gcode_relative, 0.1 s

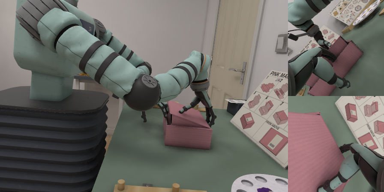R 516 -49 880, -36 -9 -93, 90 21 -37, 81, tips 16 -22 96, 18 97 99, 4 101 99. L 374 -22 869, 36 -9 -93, -90 23 -37, 69, tips 13 2 104, 18 -81 105, 4 -79 105. Base. Camera 324 -799 1117, 0 98 -21, 100 1 8

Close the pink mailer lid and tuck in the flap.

T1 G91 G1 X-0.4 Y-0.2 Z-2.1 A0.8 B-2.5 C-0.1 S80.6
T1 M100 (index) -0.1 0.9 -1.9
T2 G91 G1 X-8.8 Y0.0 Z9.5 A0.0 B0.0 C0.0 S72.2
